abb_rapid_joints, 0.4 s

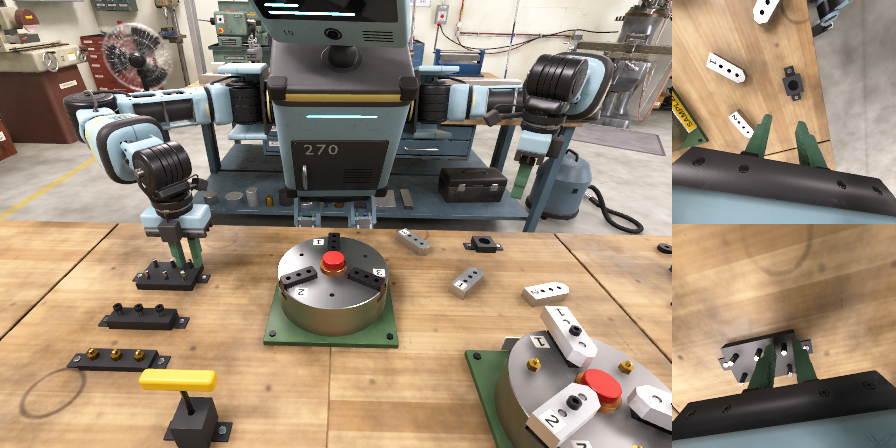R joints 122 65 -96 116 90 -86 54, 454 -324 35, 0 0 -100, 7 100 0, 24. L joints 132 71 -82 120 -76 105 -73, 411 345 171, 0 0 -100, -83 56 0, 34. Torso joints 377. Base. Camera 1016 -58 480, -84 5 -54, 5 100 2
T_ROB_R: MoveAbsJ [122.0,65.2,-95.9,115.6,89.8,-86.5,54.4], vmax, fine, tool0;
T_ROB_R: g_MoveTo 23.9;
T_ROB_L: MoveAbsJ [132.1,70.8,-82.1,119.7,-75.9,104.9,-72.7], vmax, fine, tool0;
T_ROB_L: g_MoveTo 33.9;
Set_torso [376.7];
Set_base [0.0,0.0,0.0];

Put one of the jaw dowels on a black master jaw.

T_ROB_R: MoveAbsJ [121.9,65.4,-95.9,115.9,89.5,-86.2,54.5], vmax, fine, tool0;
T_ROB_R: g_MoveTo 0.0;
Set_base [-0.1,0.2,0.0];
